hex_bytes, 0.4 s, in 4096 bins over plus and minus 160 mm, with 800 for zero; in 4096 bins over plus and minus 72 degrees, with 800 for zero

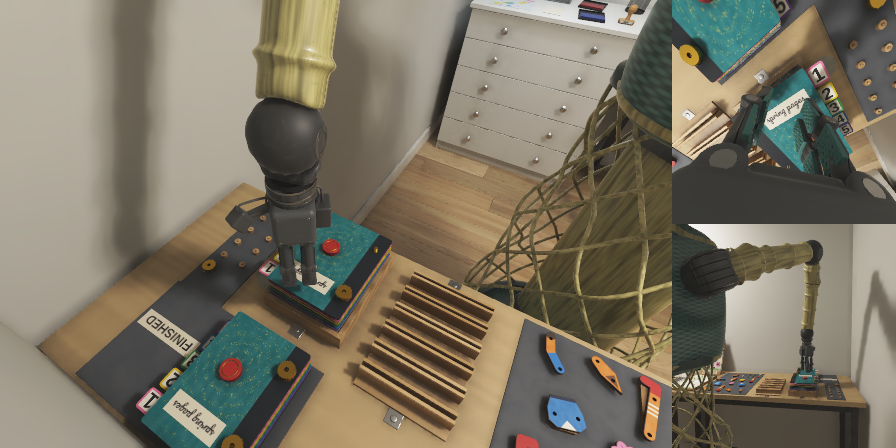R -45 451 343, 1 100 0, -10 0 99, 40. Base. Camera 1375, 2 72 69, 100 -3 0

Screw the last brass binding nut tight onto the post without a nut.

A8895B8267FA7FF640A53800800800
